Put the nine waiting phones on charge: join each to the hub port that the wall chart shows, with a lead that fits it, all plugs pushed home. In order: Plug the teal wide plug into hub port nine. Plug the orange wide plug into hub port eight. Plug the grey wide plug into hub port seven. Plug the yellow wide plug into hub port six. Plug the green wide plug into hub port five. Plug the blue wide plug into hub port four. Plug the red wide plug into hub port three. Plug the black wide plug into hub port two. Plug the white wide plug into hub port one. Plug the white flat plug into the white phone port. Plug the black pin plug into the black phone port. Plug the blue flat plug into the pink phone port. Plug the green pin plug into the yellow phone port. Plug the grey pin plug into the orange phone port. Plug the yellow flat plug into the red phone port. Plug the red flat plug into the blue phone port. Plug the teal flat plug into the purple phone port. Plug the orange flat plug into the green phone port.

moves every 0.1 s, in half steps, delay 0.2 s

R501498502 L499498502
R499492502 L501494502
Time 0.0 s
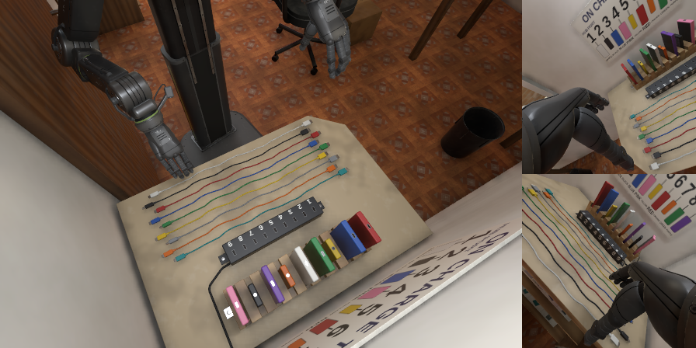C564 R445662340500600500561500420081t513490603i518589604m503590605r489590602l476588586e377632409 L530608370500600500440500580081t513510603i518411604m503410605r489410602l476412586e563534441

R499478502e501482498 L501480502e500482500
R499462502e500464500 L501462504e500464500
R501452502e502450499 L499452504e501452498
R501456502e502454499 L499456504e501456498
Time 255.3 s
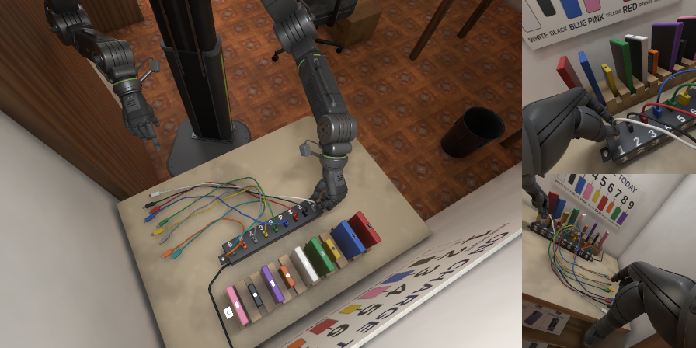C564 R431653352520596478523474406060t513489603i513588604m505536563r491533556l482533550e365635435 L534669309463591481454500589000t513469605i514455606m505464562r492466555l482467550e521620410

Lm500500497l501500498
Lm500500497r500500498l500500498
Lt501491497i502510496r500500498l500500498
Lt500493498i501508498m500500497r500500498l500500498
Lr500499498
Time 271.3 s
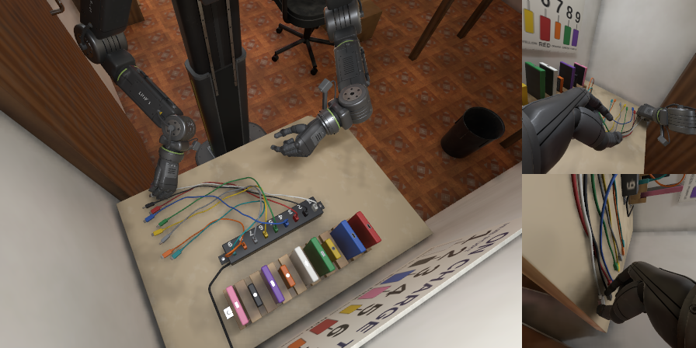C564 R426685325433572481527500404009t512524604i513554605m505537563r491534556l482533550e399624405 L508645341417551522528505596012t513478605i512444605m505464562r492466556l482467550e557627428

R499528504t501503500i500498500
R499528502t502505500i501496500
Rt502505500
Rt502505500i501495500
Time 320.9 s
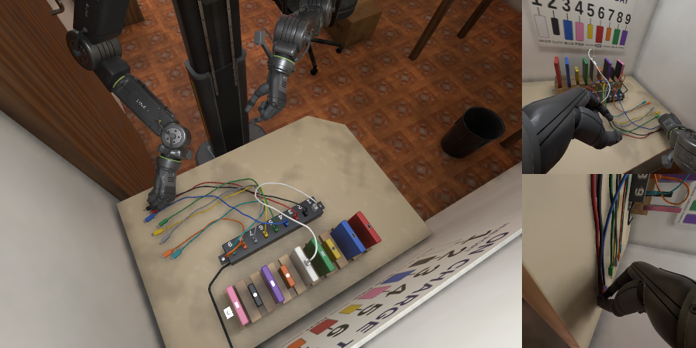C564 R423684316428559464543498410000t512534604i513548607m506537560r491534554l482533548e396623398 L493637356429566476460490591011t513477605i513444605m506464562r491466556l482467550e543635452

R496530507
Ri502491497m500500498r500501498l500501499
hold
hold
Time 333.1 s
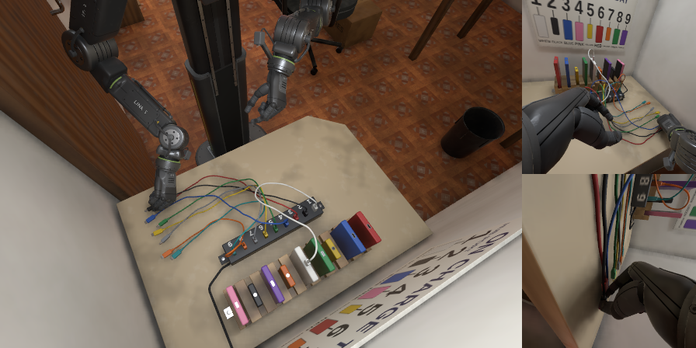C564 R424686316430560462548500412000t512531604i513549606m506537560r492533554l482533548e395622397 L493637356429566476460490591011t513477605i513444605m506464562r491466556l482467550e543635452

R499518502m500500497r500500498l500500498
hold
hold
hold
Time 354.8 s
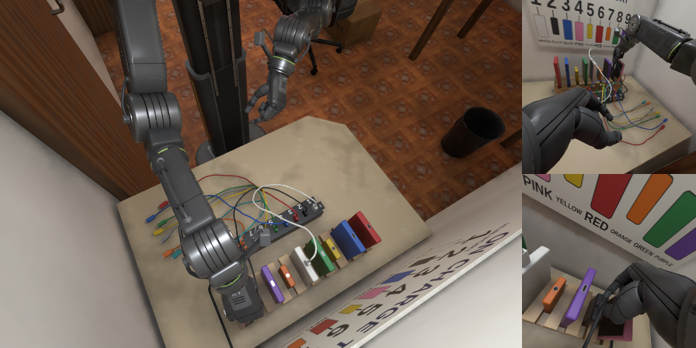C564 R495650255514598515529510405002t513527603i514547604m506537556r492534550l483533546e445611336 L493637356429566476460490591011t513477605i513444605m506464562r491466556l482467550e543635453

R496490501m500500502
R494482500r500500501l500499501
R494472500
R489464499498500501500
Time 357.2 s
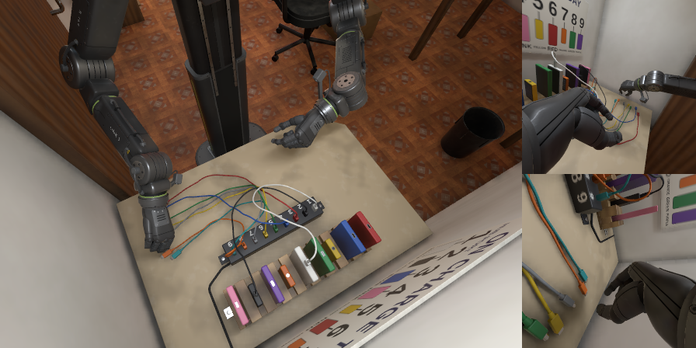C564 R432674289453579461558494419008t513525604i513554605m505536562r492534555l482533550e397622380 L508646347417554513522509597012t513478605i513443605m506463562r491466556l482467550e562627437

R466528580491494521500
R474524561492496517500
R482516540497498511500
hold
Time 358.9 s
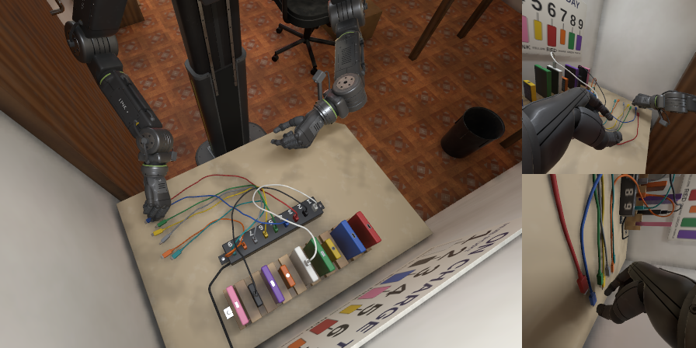C564 R424681308442567453563500422008t513525604i513554605m505536562r492534555l482533550e395621402 L508646347417555513522510597012t513478605i513443605m506463562r491466556l482467550e561628437

R501522504
R501520504
R499520504
R499526502t501501500i500498500
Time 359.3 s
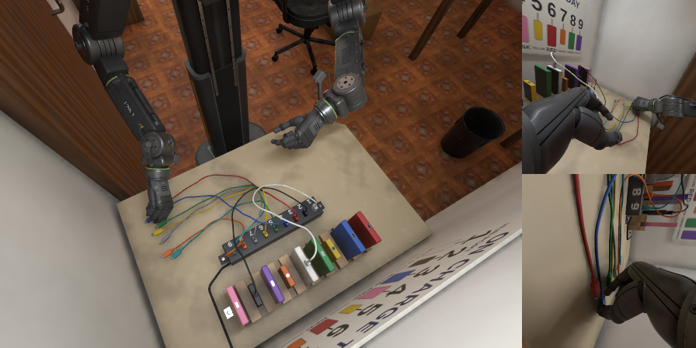C564 R424686308442566453563500422008t512524604i513554605m505536562r492534555l482533550e398623403 L508646347417555513522510597012t513478605i513443605m506463562r491466556l482467550e561628437

Rt501503500i500496500
hold
Rt502504500i501495500
Ri501494500
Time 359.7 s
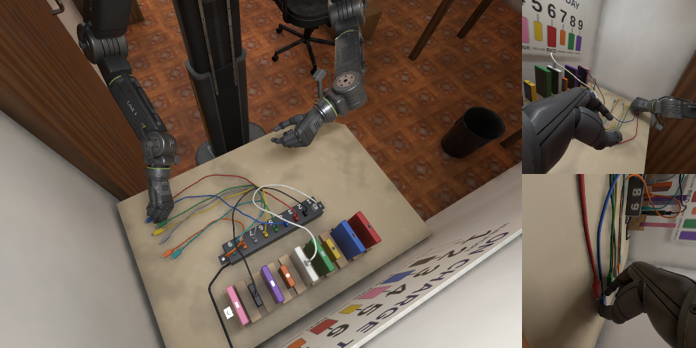C564 R424686308442565451563498422008t511525604i512554605m505536562r492534555l482533550e399624403 L508646348417555513522511597012t513478605i513443605m506463562r491466556l482467550e561627437

Rt502504500
R497526503i501493500
Rt501504500i501492499
Rt501499500
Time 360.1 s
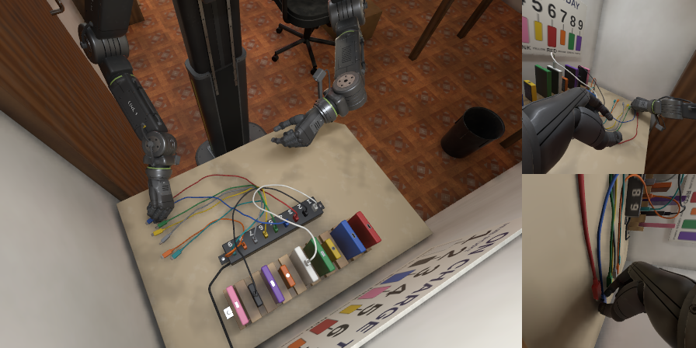C564 R425686308442565451563497422004t511528604i513552606m505536562r492534555l482533550e400624403 L509646348417554513522511597012t513478605i513443605m506463562r491466556l482467550e561628437

Rt502507498i502488496m500500499r500500499
Rt503514495i504481493m500500497r500500497l500500498
Rt503520492i505475489l501500498
Rm500500497
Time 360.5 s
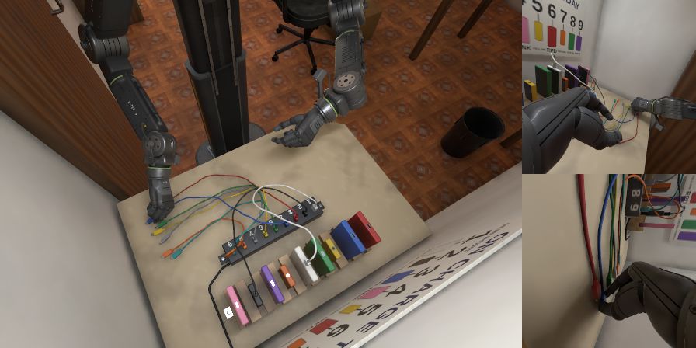C564 R425686308442565451563497422002t512529604i513551607m505536562r492534555l482533550e400625403 L509646348417554513522511597012t513478605i513443605m506463562r491466556l482467550e561628437

Rt503518493i505475489m500500497r500500498l501500498
R495526504r500500498
R495516504m500500497r500500498l500500498
R495506504r500500498l500500498
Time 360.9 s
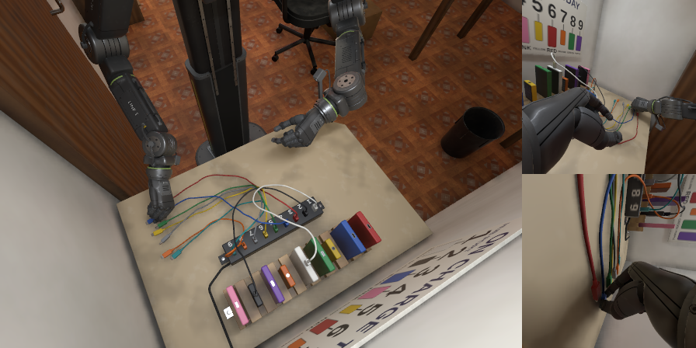C564 R425686307442565451563497422000t512532603i513551606m505537558r492534552l483533547e400625403 L509646348417554513522511597012t513478605i513443605m506463562r491466556l482467550e561628437

R495498504e479488491
R495492504m500500498r500500498l500501498
R495478504
R499466504
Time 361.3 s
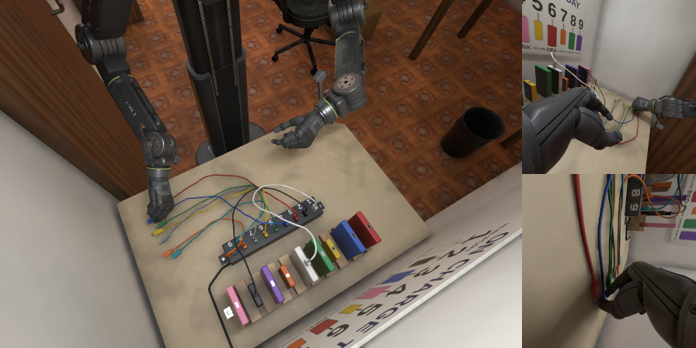C564 R425685307442566452563499422000t513532604i513551606m505537556r492534550l483533545e398624403 L509646347417554513522510597012t513478605i513443605m506463562r491466556l482467550e561628437

R501470504t501513495i503483493m500501498r499501499l500501499
Rt501508497i502488496
Rt501509497
Ri502489497r500501499l500501499
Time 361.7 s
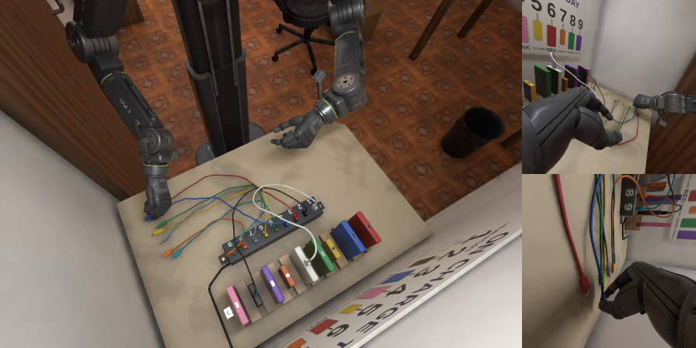C564 R424681308442567453563500422000t512530604i513549606m505537553r492534548l482534543e395622402 L508646347417555513522510597012t513478605i513443605m506463562r491466556l482467550e561628437

hold
hold
hold
R506476498
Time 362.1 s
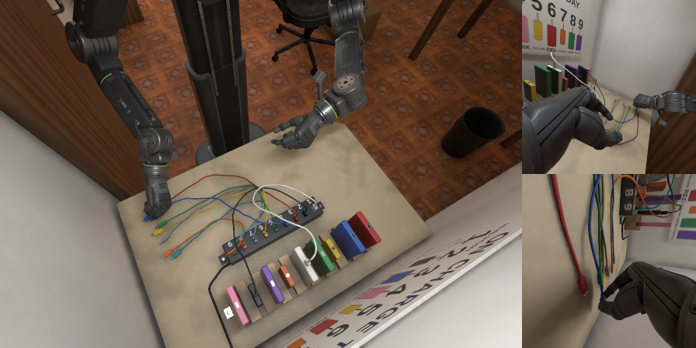C564 R424681308442567453563500422001t512530604i514549607m505538553r492535547l482535543e395621402 L508646347417555513522510597012t513478605i513443605m506463562r491466556l482467550e561628437

R513452494502502499500
R531426498507504494500
R549416511514506490500
R572424534520506484500
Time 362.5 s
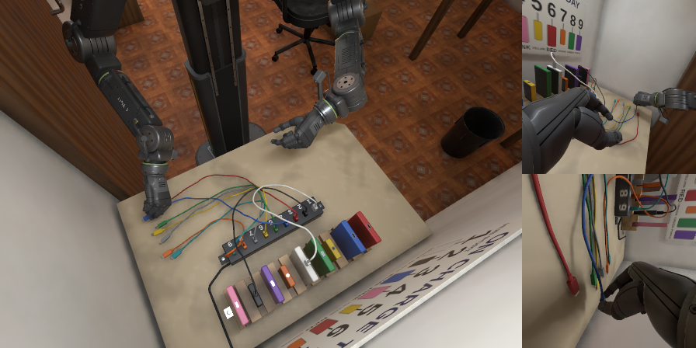C564 R425676307442567454562500422001t512530604i514549607m505538553r492535547l482535542e394621401 L508646347417555513522510597012t513478605i513443605m506463562r491466556l482467550e561628437

R586442557526506480500t502513495i502487495r500501500
R596466575528504475500t502515494i502485494e521516500
R598480583530502473500t503517493i503483493e527518507
R596488583532496472500t503518493i503481492
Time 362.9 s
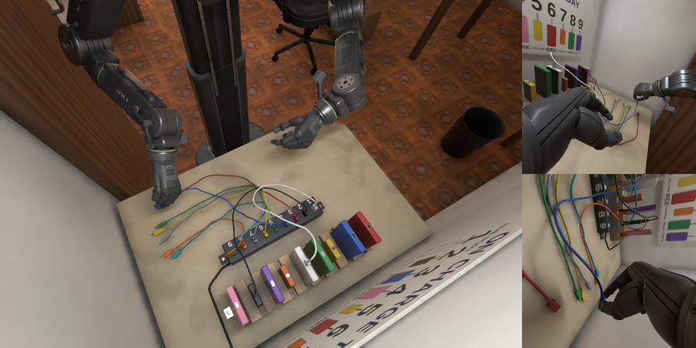C564 R437665313448577464560503420001t512530604i514549606m505538553r492536547l482535542e393620399 L508646347417555513522510597012t513478605i513443605m506463562r491466556l482467550e561628437

R592488578533492470500t503520492i502479491
R588486569531486469500t504520492i501478490
R583482560531482469500i501478490
R577480551528480467500t506520492
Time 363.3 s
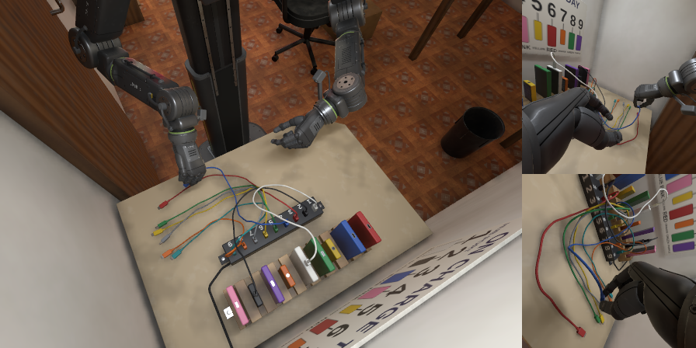C564 R454663326462590478562508422000t511531604i516549606m505538553r492536547l482535542e397623400 L508646347417555513522510597012t513478605i513443605m506463562r491466556l482467550e561628437

R573478544526478468500
R567478539526476468500
R566478536524474468500
R562478530524474468500
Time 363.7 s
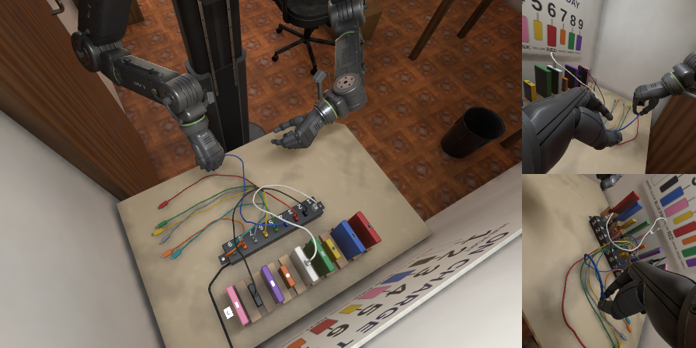C564 R468660335481598490572507431000t514530604i513549606m505538553r492536547l482535542e398624398 L508646347417555513522510597012t513478605i513443605m506463562r491466556l482467550e561628437

R559478527524474468500t501520491i504479491
R555478524524474468500
R550480523524474468500
R545482521524474468500
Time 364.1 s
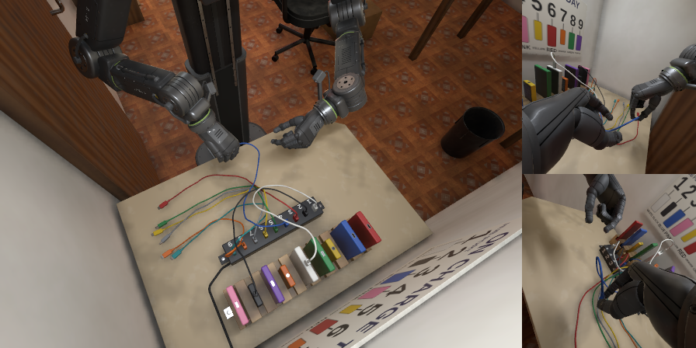C564 R479656340499600502583502444000t516531604i513549606m505538553r492536547l482535542e398624393 L508646347417555513522510597012t513478605i513443605m506463562r491466556l482467550e561628437

R541484520524476468500
R536486517526476468500t499520492
R531488516526476468500
R527490513527476470500
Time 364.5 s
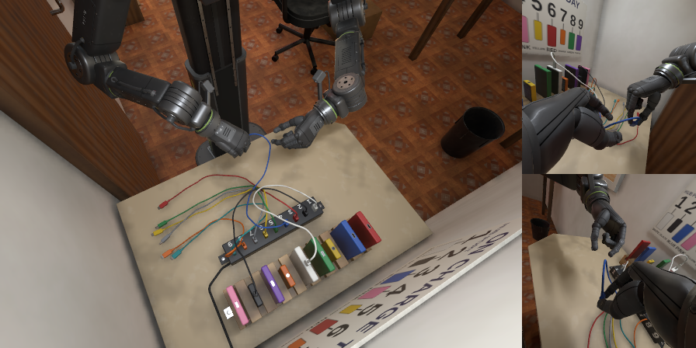C564 R487653344515597517590494457000t516531604i513549606m505538553r492536547l482535542e398623386 L508646347417555513522510597012t513478605i513443605m506463562r491466556l482467550e561628437

R522492511527476470500
R517494508527478470500
R512494507529478469500t501518492i503482492 L497500503
R508496506529478471500t501516494i503484494 L483512507501498502500
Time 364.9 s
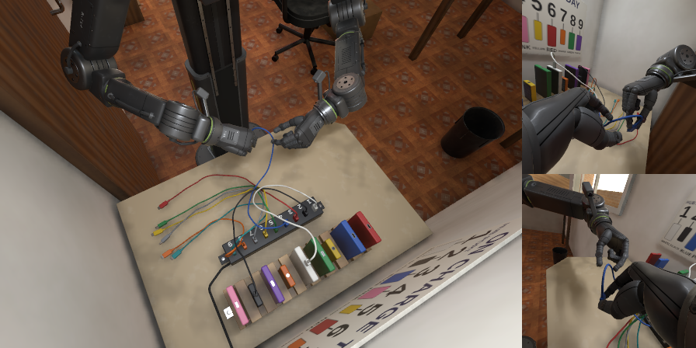C564 R492652347528590534593483469000t513531604i513549606m505538553r492536547l482535542e398622381 L508646347417555513522510597012t513478605i513443605m506463562r491466556l482467550e561628437

R504498505528478474500t501514495i503486495 L469524509
R501500504519486480500t501516494i503483494 L459530509
R499498504509492489500t501518492i502481492 L459526509501500502500
Rt502516493i502482493 L471518508
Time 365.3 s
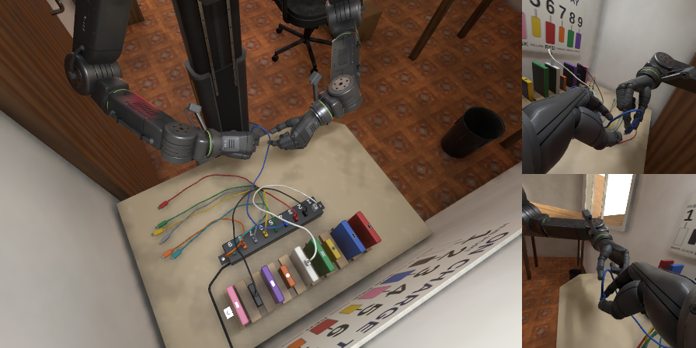C564 R493651348536577552593472477000t513531604i514550606m505538553r492536547l482535542e400623378 L505649347417554513521510597012t513478605i513443605m506463562r491466556l482467550e560628437

Rt502510497i502489497
hold
R501500502i501488496
hold
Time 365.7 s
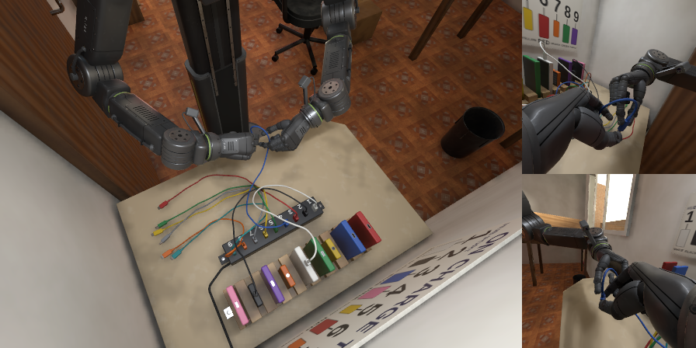C564 R493651348537575555593470478001t513531604i514550607m505538553r492536547l482535542e401624377 L501652348416553513521510597012t513478605i513443605m506463562r491466556l482467550e556630438

hold
hold
L489504505501496504500t500499500i500501500
L477512506502492508500
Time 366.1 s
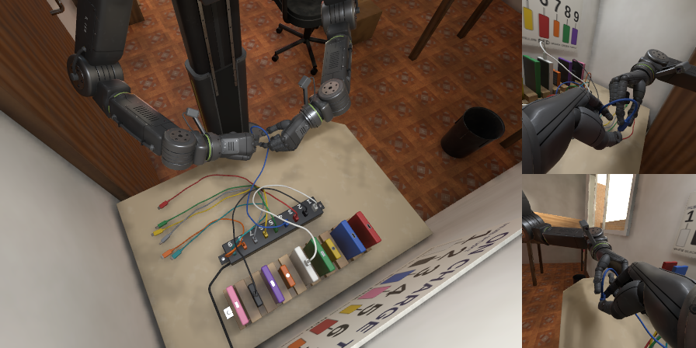C564 R493651348537575555593470478001t513530604i513550606m505538553r492536547l482535542e401624377 L501652348416553513521510597012t513478605i513443605m506463562r491466556l482467550e556630438

L471514508504492507500
L473514508504492505500i500501500
hold
L491504505501498502500
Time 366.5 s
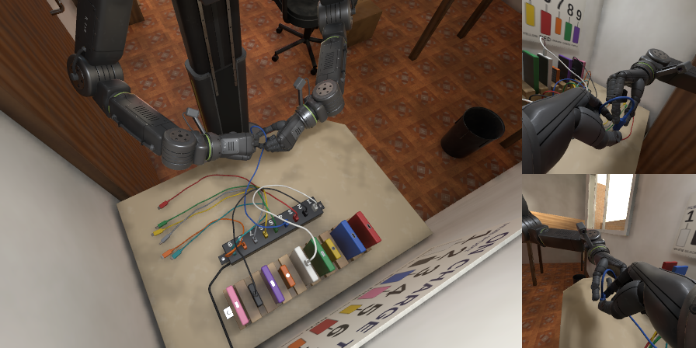C564 R493651348537575555593470478001t513530604i513550606m505538553r492536547l482535542e401624377 L497653349414550511518509598011t513477605i513444605m506463562r491466556l482467550e554631439

Rt501511496i501490497
Lt500496500i500502500
Lt500494500i500504500
Lt500494500i500504500
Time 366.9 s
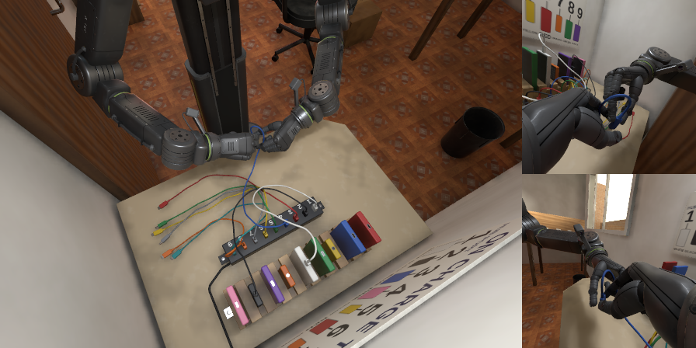C564 R493651348537575555593470478001t513530604i513550606m505538553r492536547l482535542e401624377 L496654349414549510516508598011t513477605i513444605m506463562r491466556l482467550e552632440

Lt500494500i500505500
Lt500494500i501505500
Lt500494499i501505500
Lt500494499i501505500
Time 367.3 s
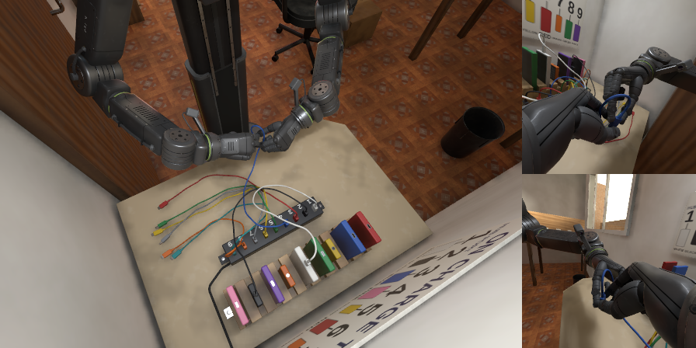C564 R493651348537575555593470478001t513531604i513550607m505538553r492536547l482535542e401624377 L496654349414549510516508598001t513470605i513449605m506463562r491466556l482467550e552632440

Lt500496499i500503499
Lt501491497i501508497m500500498r500500498l501500499
Lt501490497i501509497m500500497l501500498
Lr500500497
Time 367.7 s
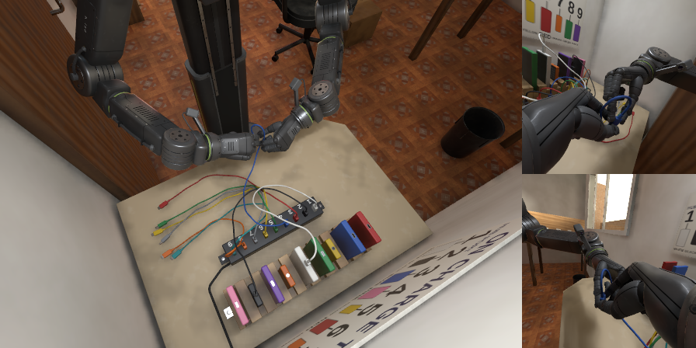C564 R493651348537575555593470478001t513531604i513550607m505538553r492536547l482535542e401624377 L496654349414549510516508598000t513468605i513451606m506463562r491466556l482467550e552632440

Lm500500497l500500498
Lr500500498l500500498
Lm500500497r500500498
Lr500500498l501499498
hold
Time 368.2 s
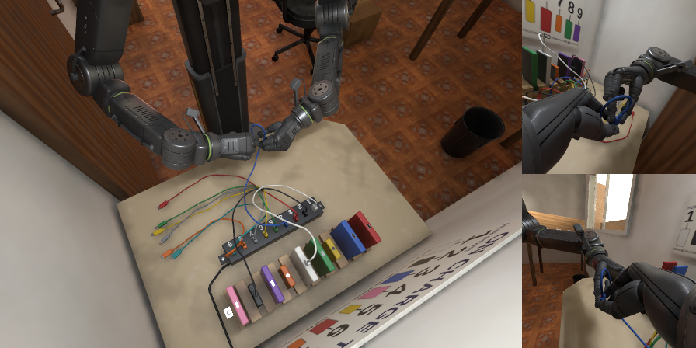C564 R493651348537575555593470478001t513531604i513550607m505538553r492536547l482535542e401624377 L496654349414549510516508598000t513467605i513452606m506463558r492467552l482467547e552632440

Lm500500498r500499498l500499498
Rt500505498i501494498
Rt501500500i500499500
Rt500499500i500501500
Rt500499500i500502500 Lr500499499
Rt500498500i500502500
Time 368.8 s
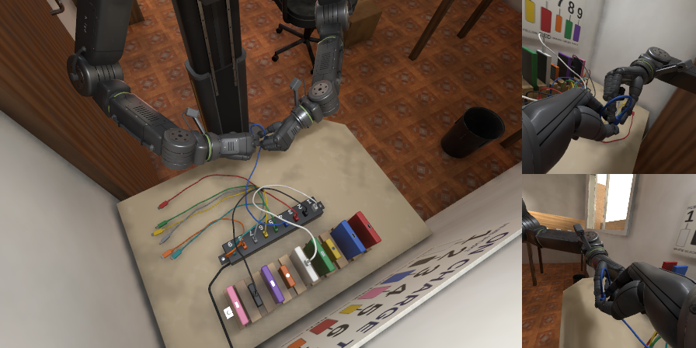C564 R493651348537575555593470478002t513530604i513551607m505538553r492536547l482535542e401624377 L496654349414549510516508598000t513467605i513452606m506463555r492466549l482466544e552632440

Rt500497500i500503500
Rt500494500i499505499m500499504r500498502l500499503
Rt500496500i500503499m500499503r500498503l500499502
Ri500501499m500499506r500498505l501498505
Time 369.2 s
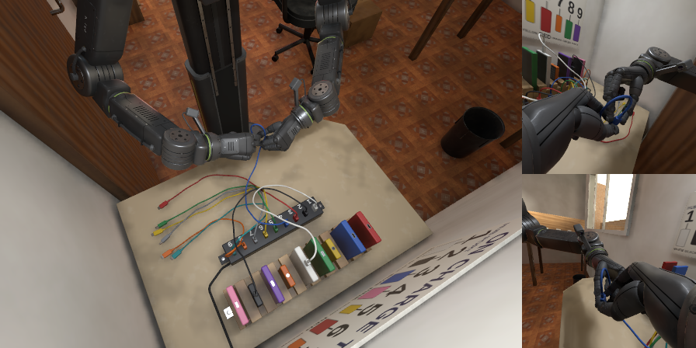C564 R493651348537575555593470478005t513528604i513553607m505538553r492536547l482535542e401624377 L496654349414549510516508598000t513467605i513452606m506463555r492465549l482466544e552632440

Rm500500504r500500504l500499502
R501498504492502502500m500500504r500500503
R502496506479504508500i500499500m500501503l500500501
R503494510468504511500m500500502r500500502
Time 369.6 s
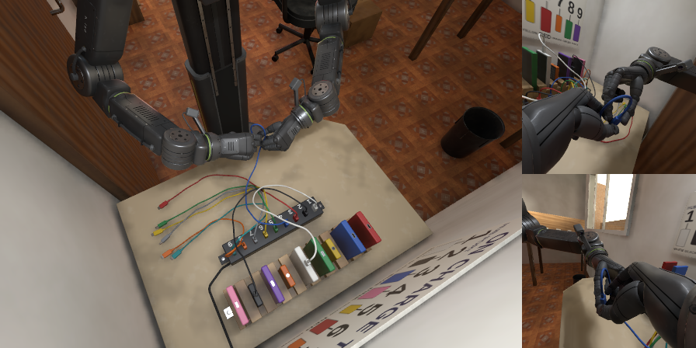C564 R493651348537575555593470478010t513524604i513556606m505536558r492534552l482533547e401624377 L496654349414549510516508598000t513467605i513452606m506463555r492465549l482466544e552632440

R503494510461506515500m500500502
R501494512459506516500r500500502l500500501
R501494510456506514500l500500501
R501494512456504514500l500500501
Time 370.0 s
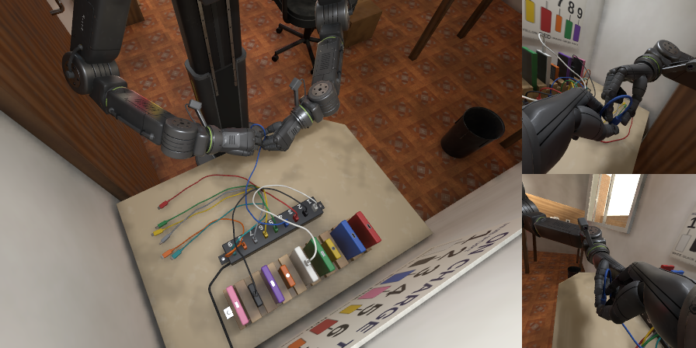C564 R493651348534584542594472481010t513524604i513555606m505537561r492534554l482533548e399623378 L496654349414549510516508598000t513467605i513452606m506463555r492465549l482466544e552632440

R503494510456504514500l500500501e498504523
R503494510466504512500
R502496506479504508500l501500501
hold
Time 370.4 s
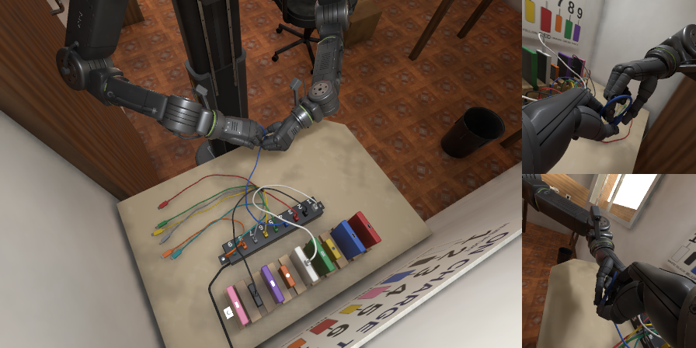C564 R493650349526595519596476484010t513524604i513555606m505537562r492534555l482533549e396622381 L496654349414549510516508598000t513467605i513452606m506463555r492465549l482466544e552632440

hold
R501498502
hold
hold
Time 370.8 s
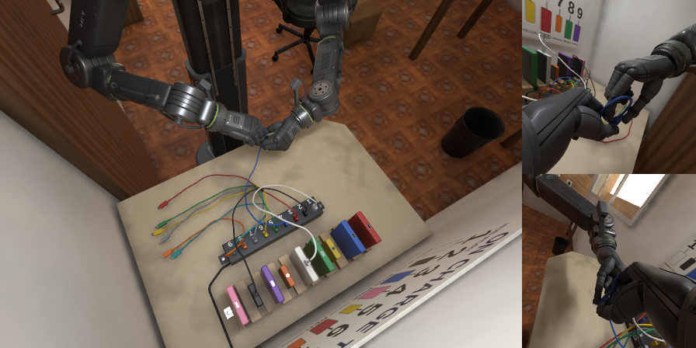C564 R493650349523597509596478484010t513524604i513555606m505537562r492534555l482533550e397622383 L496654349414549510516508598000t513467605i513452606m506463555r492465549l482466544e552632440

R501498504498500501500
R502498506496500501500t500502500i500496500
Rt500504500i500494500
Ri501494500
Rt500504500i501494500
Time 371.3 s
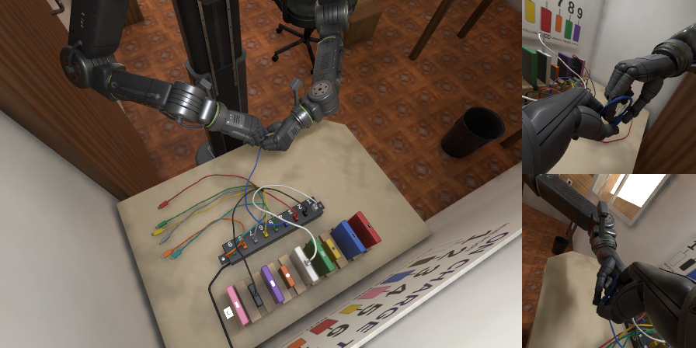C564 R494650349523597508596478485008t513525604i513553606m505537562r492534555l482533550e397622383 L496654349414549510516508598000t513467605i513452606m506463555r492465549l482466544e552632440

Rt500504500i501494500
Rt500503499i500495498
Rt501511497i502487495m500500499r500500498l500500499
Rt501518494i503480492m500500497l500500498
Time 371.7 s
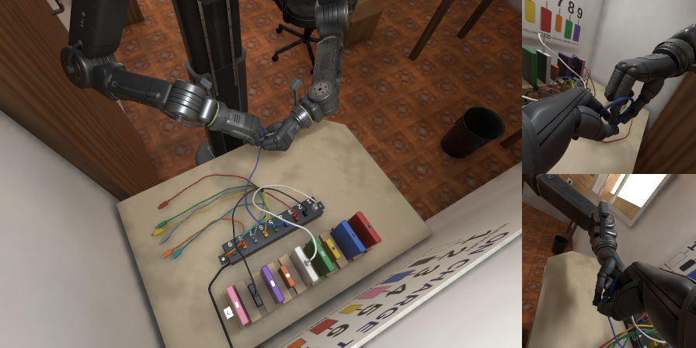C564 R494650349523597508596479485003t513527605i513549607m505537562r492534555l482533550e397623383 L496654349414549510516508598000t512467605i513452606m506463555r492465549l482466544e552632440

Rt502520493i504479492r500500497
Rm500500497l500500498
Ri502479491m500500497r500500498l500500498
Rr500500498
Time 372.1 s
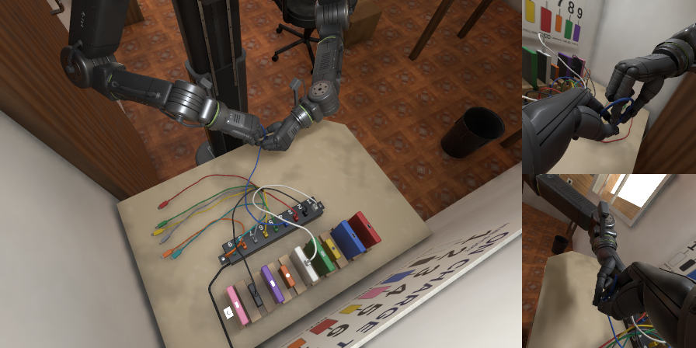C564 R494650349523597508596479485001t512529604i514547606m505537559r492534553l482533548e397623383 L496654349414549510516508598000t513467605i513452606m506463555r492465549l482466544e552632440

Rm500500497r500500498l501501498
hold
Rm500500498r500500498l500500498
Rm500500498r500500498l500500498 Lt501492497i501507497
Lt500499499i500502499m500500502r500500502l500500502
Lt500507499i500495499m500500504r500501505l500501503
Rm500501499r499501499l500501499 Lt500510500i499493500m500502505r500501505l500501505
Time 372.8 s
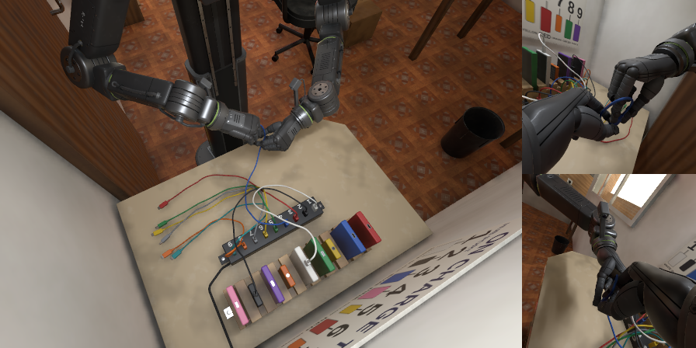C564 R494650349523597508596478485001t512528605i513547606m506537554r492534549l482534544e397623383 L495654349414549510516508598000t513467605i513452606m506463555r492465549l482466544e552632440

Lt500510500i499493500r500500503
Lt500505500m500501503r500500502l500500503
Li500499500r500500502
Rr500501499
